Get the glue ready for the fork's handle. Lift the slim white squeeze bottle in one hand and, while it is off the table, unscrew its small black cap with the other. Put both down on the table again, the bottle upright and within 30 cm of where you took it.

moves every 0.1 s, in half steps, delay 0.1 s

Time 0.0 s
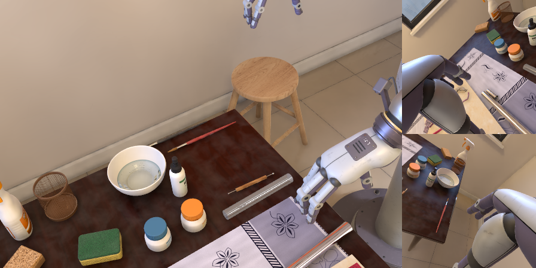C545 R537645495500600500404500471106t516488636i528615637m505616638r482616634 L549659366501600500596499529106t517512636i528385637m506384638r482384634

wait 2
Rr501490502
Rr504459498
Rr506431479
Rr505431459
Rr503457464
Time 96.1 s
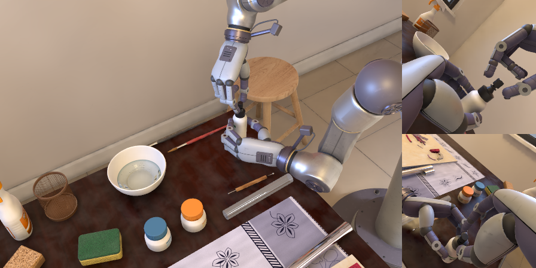C545 R510680455515598489439500421009t516529637i524573638m506536599r489531588 L512698452470511595595507529030t516473636i525426637m505426637r486427633

R498502506483524480500
R498502506481524481500
R498502506481526481500
R499502504480526483500
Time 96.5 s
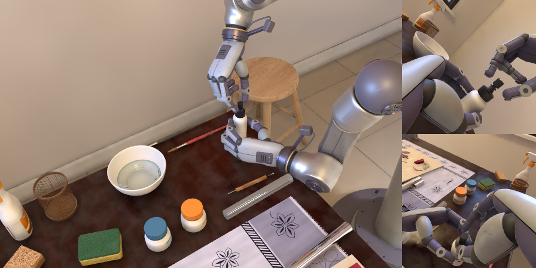C545 R510681456526592472425501434009t516529637i524573638m505536599r489531588 L512698452470511595595507529030t516473636i525426637m505426637r486427633

R499504504479524485500
R500504507479524485500
R501504506479524485500
R501504506478524486500
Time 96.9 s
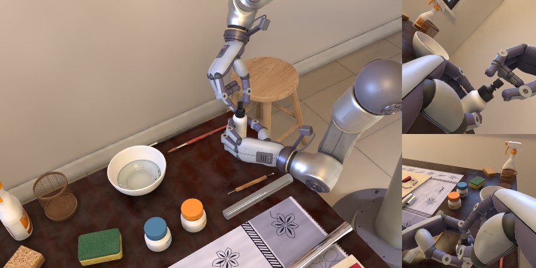C545 R510681456530583452414502449009t516529637i524573638m505536599r489531588 L512698452470511595595507529030t516473636i525426637m506426637r486427633

R502504504477524488500
R504504505477526488500
R504504505477524488500
R502504504477524491500
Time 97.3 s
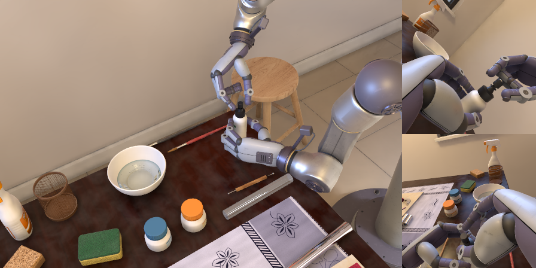C545 R511681457526570433406503466009t516529637i524573638m505536599r489531588 L512698452470511595595507529030t516473636i525426637m506426637r486427633

R504504505476524492500
R505504504473524493500
R504504505475524494500
R505504504475524494500
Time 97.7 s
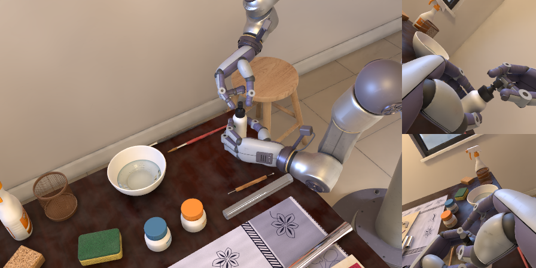C545 R511682457516554417401504483009t516529637i524573638m505536599r489531588 L512698452470511595595507529030t516473636i525426637m506426637r486427633

R506506502474524496500
R504504501472524497500
R504504501471524499500
R504504501471524499500
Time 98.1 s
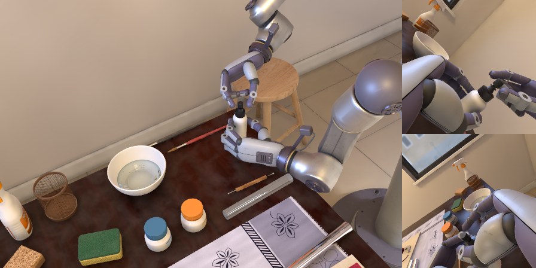C545 R512682457501536407400505501009t516529637i524573638m506536599r489531588 L512698452470511595595507529030t516473636i525426637m506426637r486427633

R504504501472526502500
R502504501473526503500
R502506501473524503500t500502500i500499500
R503506500475522504500t501507499i500494499m500500499r500500499
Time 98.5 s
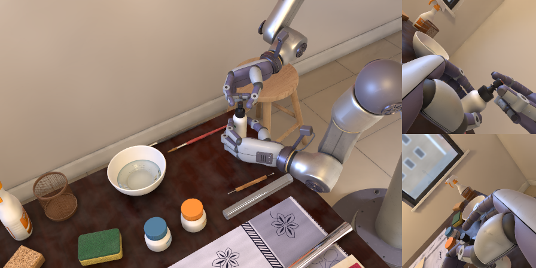C545 R512682457482517403402506519009t516529637i524573638m506536599r489531588 L512698452470511595595507529030t516473636i525426637m506426637r486427633

R504504498476520505500t500501500i500499500m500501500r500500501
R504502498482516504500t500507498i499493498m500500499r500500499
R503502500488512503500t499498501i500502501m500500501r500500501
R501502498493506502500
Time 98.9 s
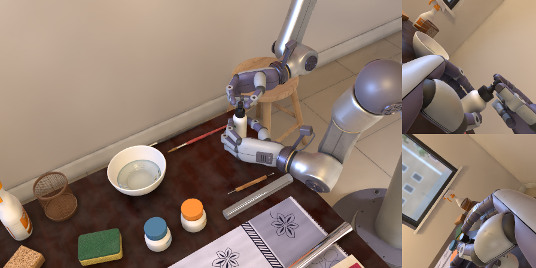C545 R512682457469502405405507531001t517535636i524568637m506537598r489531588 L512698452470511595595507529030t516473636i525426637m505426637r486427633

Rt500496501
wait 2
Rt501504499i500497499m500500499
Rt501513497i499488496m500499497r500499497
Rt500504499i499495499m500500499r500500499
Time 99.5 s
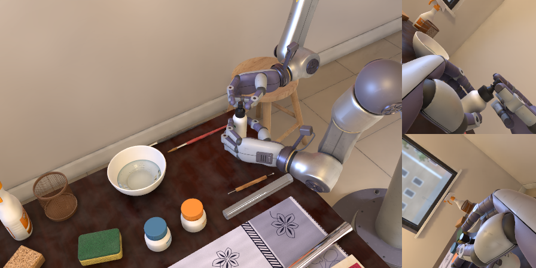C545 R512683457467500406406507533005t517532637i524571638m506536599r489531589 L512698452470511595595507529030t516473636i525426637m505426637r486427633

Rt501514496i499485495m500499497r500499497
Rt502522491i498478490m500498495r500499495
Ri498480491
Rt504531485i498472483m500498495r500499495 Li499513497m500512496r500506498
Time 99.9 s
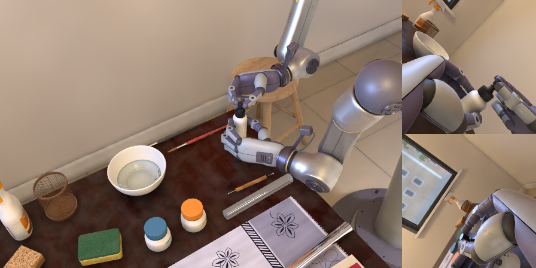C545 R512683457467500406406507533000t517539635i523562636m506536596r489530585 L512698452470511595595507529030t516473636i525426637m505426637r486427633

Rt507543474i497460471m500498495r500499495
Rt507542475m500498495r500499495
Rt506537477i498468476m500498495r500499495
Rm500498495r500499495
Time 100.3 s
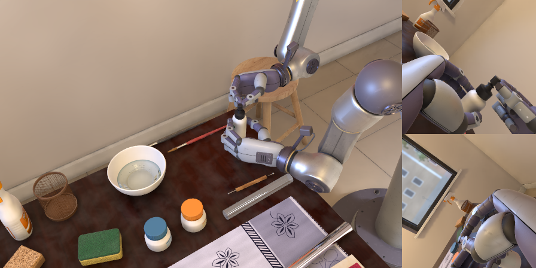C545 R512683457467500406406507533000t518546633i523554632m505535592r489528579 L512698452470511595595507529030t517472636i525425638m506425638r486428633

Rt500496504i501511505m500501507r500502509 Li499515496m500514495
Rt503516496i499493497m500500504r500502509
Rt501495504i501513505m500501507r500503512
Rt500501502
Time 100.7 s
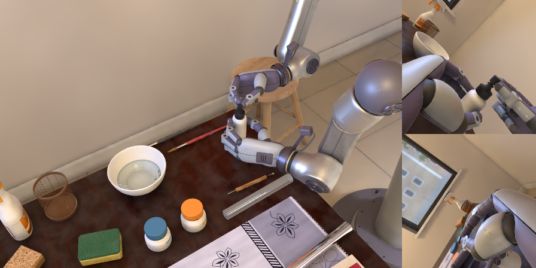C545 R512683457467500406406507533000t517546635i523557635m505536594r489529583 L512698452470511595595507529030t517472636i525424638m505425638r486428633

hold
hold
Rt501517493i499482493m500499500r500499498
R500500500t503536480i497464480m500498495r500498495 L500500500500500500500
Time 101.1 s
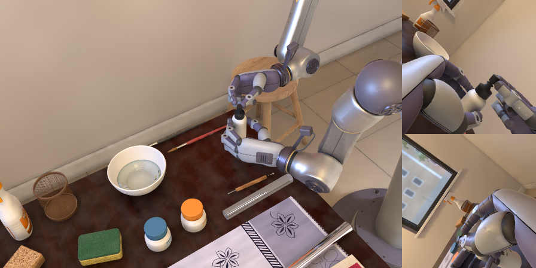C545 R512683457467500406406507533000t518545637i524566638m506537597r489531588 L512698452470511595595507529030t518472636i525424638m506425639r486428633

Rt506546468i496456468 Lt498471490i499516495m500514494r500504499
Rt505538476i497465476r500499495
Rt505532481i497470481r500500498
Rt503512493i499487493m500499500r500501502
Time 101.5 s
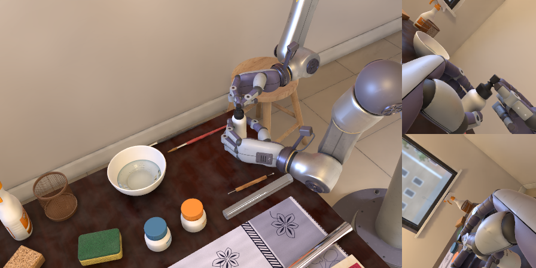C545 R512683457467500406406507533000t516551634i523557635m505537595r489529583 L512698452470511595595507529030t518472636i525424638m505425639r486429633

Rt501490501i500506502m500499501r500502505
Rt500484502i501512503m500500502r500502505
hold
Rt498488502m500501503r500500502
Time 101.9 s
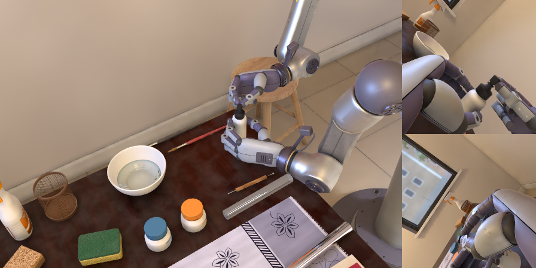C545 R512683457467500406406507533000t518544635i523562636m505536595r489531587 L512698452470511595595507529030t517472636i525425638m505425638r486428633

hold
Rt500498500m500500502
R500500497
R497500490
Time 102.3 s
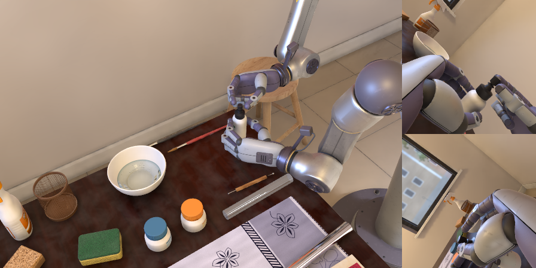C545 R512683457467500406406507533003t516533637i524569638m506536598r489531589 L512698452470511595595507529030t517472636i525425637m506425638r486428633

R497500490
hold
hold
R498500496505500511500
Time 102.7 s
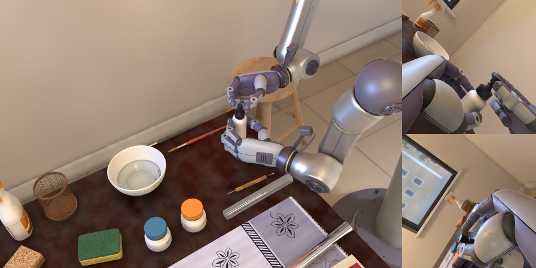C545 R512683455467500406406507533003t517533636i524569638m505536599r489531589 L512698452470511595595507529030t517472636i525425637m506425638r486428633

R498500493507500520500
R499500494504500515500
hold
hold
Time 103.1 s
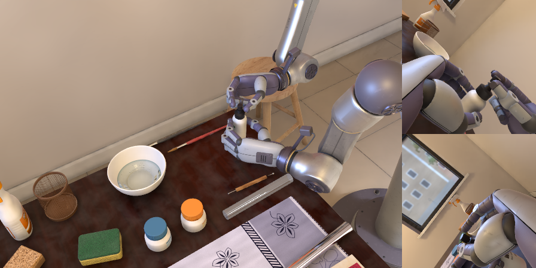C545 R511683454467500406406497533003t517533636i524569638m506536599r489531589 L512698452470511595595507529030t517472636i525425637m505425638r486428633

hold
Rt500504500i500496500 Lt498470490i500515496r500504499
hold
Rt500504500i500495500
Rt500504500i500495500
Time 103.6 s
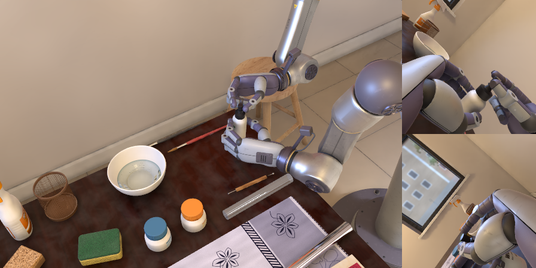C545 R511683454467500406406497533000t517536637i524566638m506536599r489531589 L512698452470511595595507529030t516472636i525425637m506425638r486428633

Rt500499500i500495500
Ri500495500
Rt500504499i500497499r500500499
Rt501512497i500493497m500498496r500499496
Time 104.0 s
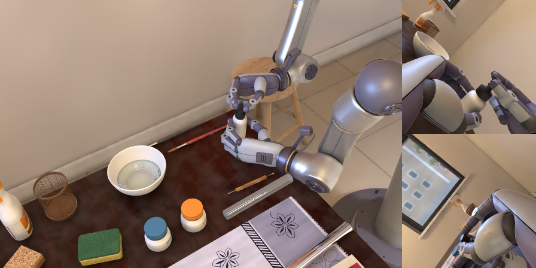C545 R511683454467500406406497533000t517534637i523561638m506537599r489531589 L512698452470511595595507529030t515472636i525425637m505425638r486428633

Rt501518495i499488494m500498495r500498495
Ri499487494m500498495r500499495 Li500514496m500515493r500504499
Rt501516495i499486494m500498495r500499495
Rm500498495r500499495
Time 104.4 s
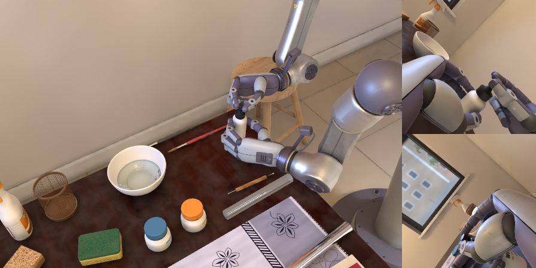C545 R512683454467500406406497533000t517537637i523560637m506535595r489529583 L512698452470511595595507529030t515472636i525425637m506426638r486428633

Ri499487495m500498495r500499495
Rm500498495r500499495
Rm500498495r500499495
Rm500498495r500499495
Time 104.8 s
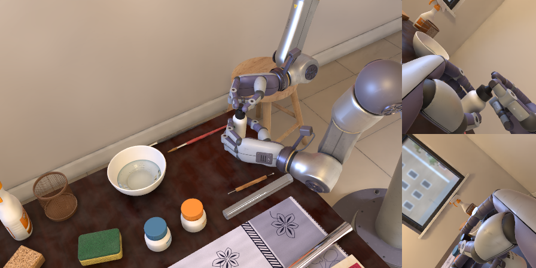C545 R512683454467500406406497533000t517538636i523560638m506534591r489528577 L512698452470511595595507529030t515472636i525425637m506426638r486428633

Rm500499495r500500495
Rm500499495r500500496
Rm500499495
Rm500499495
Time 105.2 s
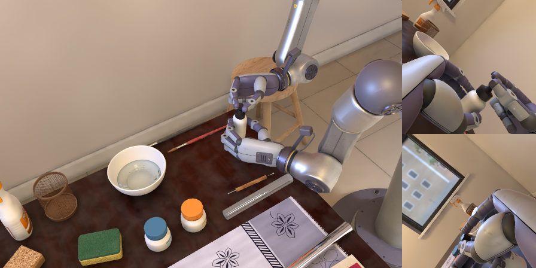C545 R512683454467500406406497533000t516538636i523560638m506533586r489528571 L512698452470511595595507529030t515472636i525425637m505426638r486428633

Rm500499495
Lt501470490i500514496
Rt502516495m500500496
hold
Rt502521492i498481491
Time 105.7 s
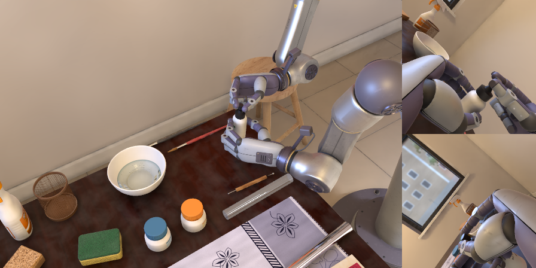C545 R511683454467500406406497533000t516538636i523560638m505532581r489527571 L512698452470511595595507529030t516472636i525425637m505426638r486428633

Rt502522492i498479490
Rt502523492m500500499
R499500502t503522492i498479490
hold
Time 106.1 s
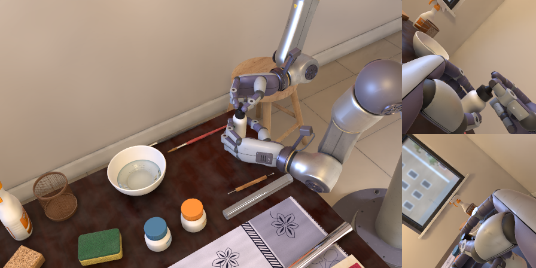C545 R512683454467500406406497533000t516539636i523560638m505532580r489527571 L512698452470511595595507529031t516473636i525425637m506426638r486428633

hold
Rt501510497i499491496 Li500512497r500503499
Rt500499500i500501500
Rt499497501i500503501m500499500 Lt503468490i500512497
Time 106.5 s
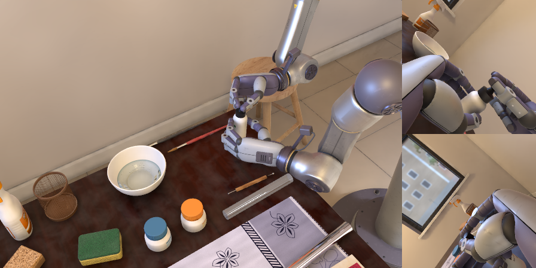C545 R511682454467500406406497533000t517541636i523557636m506532580r489527571 L512698452471511595595507529030t515473636i525426637m505426638r486427633

Rt499497500i500503500m500499500
Rt500498500i500503500m500501500
Rt500498500i500503500m500501500
R500500500t500494500i501508501m500501506r500500506
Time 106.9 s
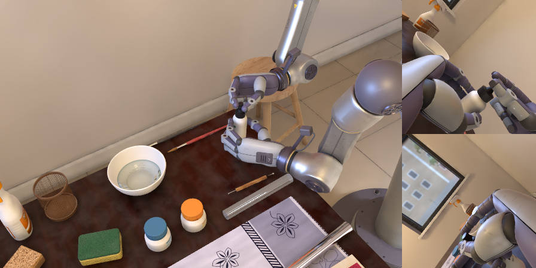C545 R511683454467500406406497533000t516537636i523562637m506532580r489527571 L512698452470511595595507529030t516473637i525426638m505426638r486427633

Rt500493500m500502512r500501510
Rt500496500m500502513r500501510
Rt500499500i500502500m500503511r500502510
R500500500500498500500i500501500m500502508r500502508 L500500500500502500500
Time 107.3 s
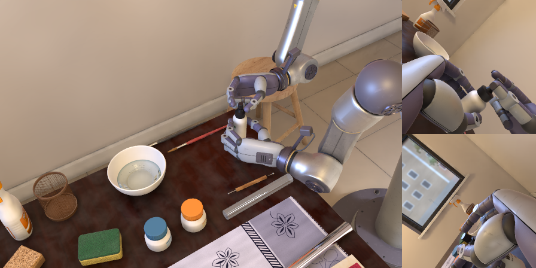C545 R511683454467500406406497533004t516531636i524569638m506534592r489528581 L512698452470511595595507529030t516473637i525426638m505426638r486427633

R500500500500494500500r500502506 L500500500498508499500
R497500500498486499500m500501503 L498498499496516499500
R496500502497478500500 L496498495494524498500
R498502503497474500500 L496498495492528497500
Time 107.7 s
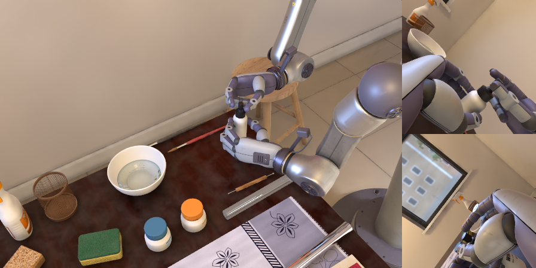C545 R511682454475499403403497525005t516532636i524570638m505536598r489530588 L512697452479513597598507520030t516473637i525426638m505426638r486427633

R498502503497472498500 L496498495491530499500
R496502502497476498500 L496498495492526497500
R497502500498482499500 L496500495494518498500
R499500502500490500500 L497500498497512500500
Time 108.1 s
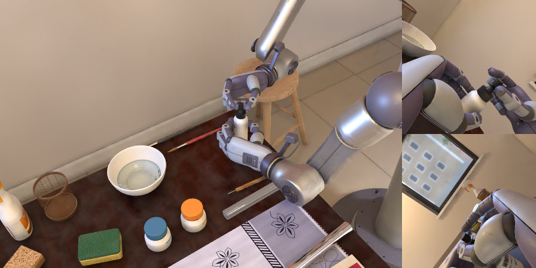C545 R511683455493497400400498507005t516532636i524570638m506536598r489530588 L512697451500519598600505499030t516473637i525426638m505426638r486427633

R499500502500496500500
hold
hold
R502500504t501503500i500497500
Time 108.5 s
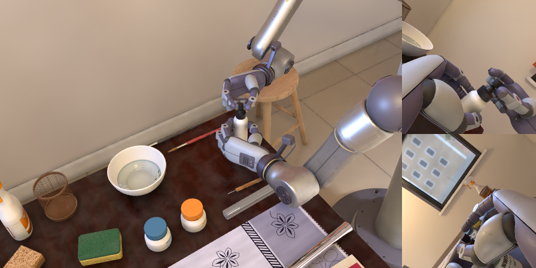C545 R511683455496496400400498504005t516532636i524570638m506536598r489530588 L512698451503519598600506496030t516473637i525426638m505426638r486427633

R504502505t501505499i500494498m500500499r500500499
R502502504t500501500i500498500m500500501r500500501
Rt500502500i500497499m500500499r500500501
Rt501509498i499490497m500499496r500499497
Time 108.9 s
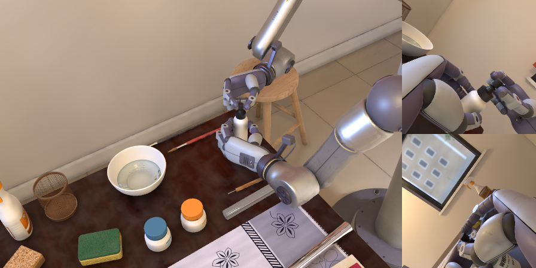C545 R512683456496496400400498504000t517535636i524566637m506536598r489530588 L512698451503519598600506496030t516473637i525426638m506426638r486427633

Rt500499500i500501500m500501500r500501500 Lt503469489i500513496r500502500
Rt500506498i499495498m500499499r500500498
Rt501513496i499487495m500498495r500499495
Rt502520493i499480491m500498495
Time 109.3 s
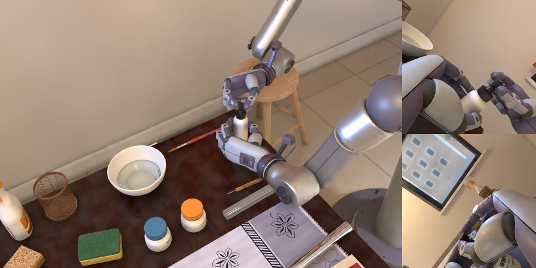C545 R512683456496496400400498504000t517538635i524564637m506536597r489530587 L512698451503519598600506496030t516473637i525426638m505426638r486427633

Rt502518494i499482492m500498495r500499495 Li500513496r500504500
Rt502518493i499482492m500498495r500499495
Rm500498495r500499495
Rt502519493m500498495r500499495 Li500513496r500505499
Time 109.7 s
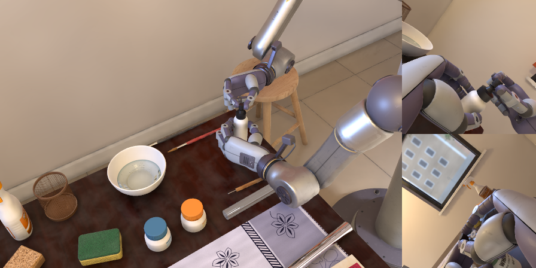C545 R512683456496496400400498504000t517539635i523562636m506534591r489529579 L512698451503519598600506496030t516473637i525426637m505426638r486427634

Rm500499495r500499495 L500500500500500497500
Rm500499495r500500495
Rm500499495r500500495
Rm500499495
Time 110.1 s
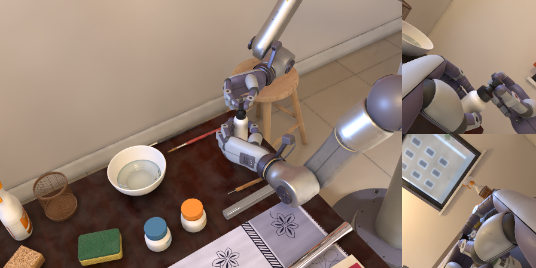C545 R512683456496496400400499504000t517539635i523562636m506533586r489528573 L512698451503519598600505496030t516473637i525426637m505426638r486427634

Rm500499495
hold
Rt501514495i499486494
Rt500505499i499495499m500500501
Rt500499500i500501500m500500502
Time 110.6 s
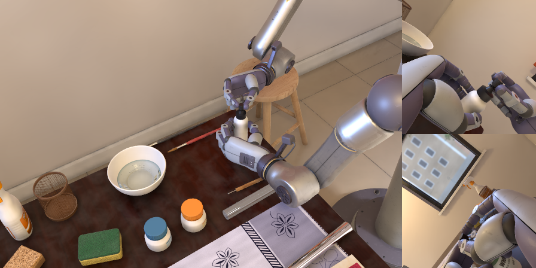C545 R512683456496496400400499504000t517539635i523562636m505532581r489528571 L512698451503519598600505496030t516473637i525426637m505426638r486427634

Rt500499500i500501500
Rt500498500i500501500
Rt500498500i500501500
Rt500498500i500501499
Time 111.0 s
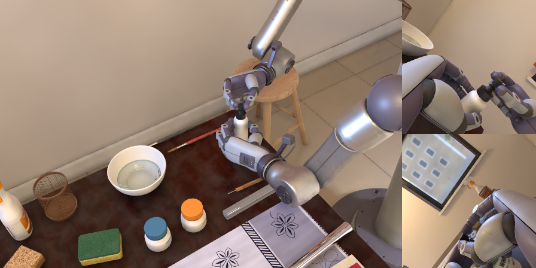C545 R512683456496496400400498504000t517537636i524565637m505532582r489528571 L512698451503519598600505496030t516473637i525426637m506426638r486428634

Ri500501499
hold
hold
hold
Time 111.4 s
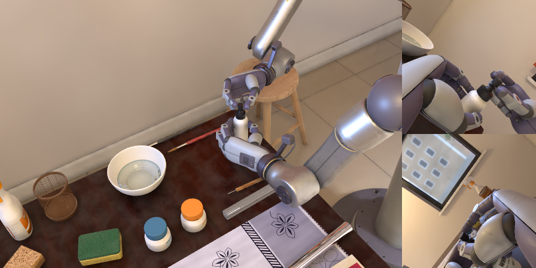C545 R512683456496496400400498504000t517536635i524567636m506532582r489528571 L512698451503519598600505496030t517473636i525426637m505426638r486428634

R501500498
Ri500499500
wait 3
R498500499t500494500i500505500m500501506r500500506
R497500498t500493501i501508501m500503510r500501510 Li500513496m500514494r500505499
Rt500493501i501509501m500503510r500501512
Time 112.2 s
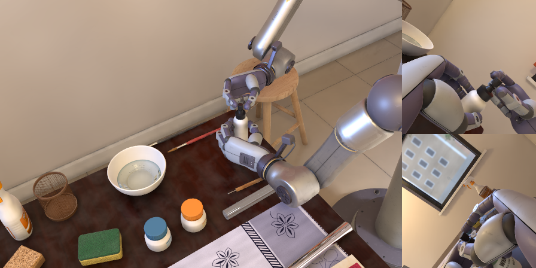C545 R512683455496496400400498504000t517535635i524567637m505532583r489528572 L512698451503519598600505496030t517473636i525426637m505426638r486428634

Ri501504501m500503510r500502510
Rm500502507r500502507
Rr500502505
Rm500501502r500501503
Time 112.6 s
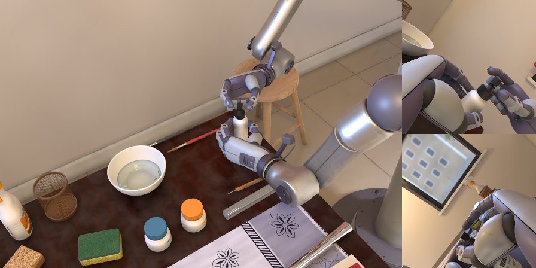C545 R512683455496496400400498504010t517528636i525575638m505535596r489530585 L512698451503519598600505496030t517473636i525425637m505426638r486428634

L501498498499500502500
hold
L500500500
Rt500502500i500499500 Lt501469489i500513496r500505498
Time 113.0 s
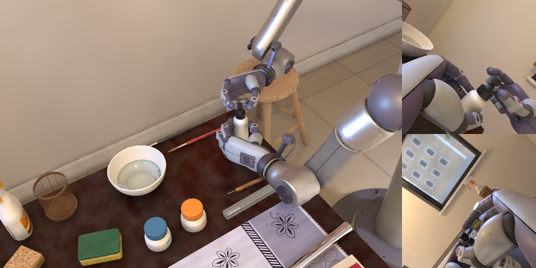C545 R512683455496496400400498504011t517528636i525575638m506536598r489531588 L512697451503520598600505496030t517473636i525425637m505426638r486428634

R497498500t500504500i500496500
hold
Rt500504500i500496500
Rt500503500i500496500
Rt500503500
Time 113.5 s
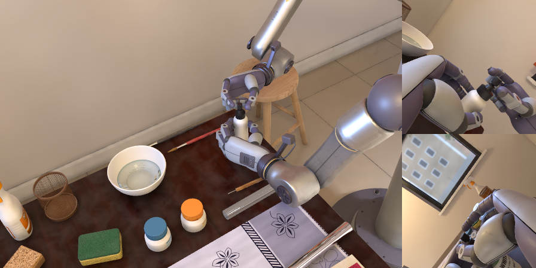C545 R511683455496496400400498504005t517532636i524571638m506536598r489531588 L512698451503520598600505496030t518473636i525425637m506426638r486429633

Rt500503500i500496500
Rt500503500i500496500
Rt500503500i500496500 Lt500469489i500513497r500504499
Rt500503500i500496500
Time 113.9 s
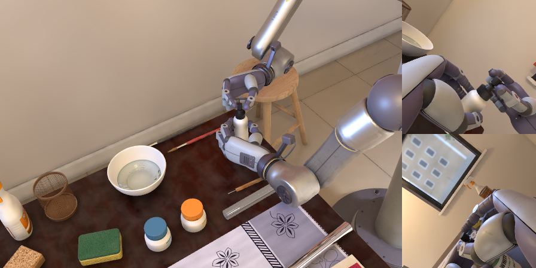C545 R511683455496496400400498504000t517535636i524566638m506536598r489531588 L512698451503520598600505496030t518473636i525425637m506426638r486429633

Rt499503500i499496500
Rt499497500i500505500
Rt500495500i501508500
Rt500495500i501508500
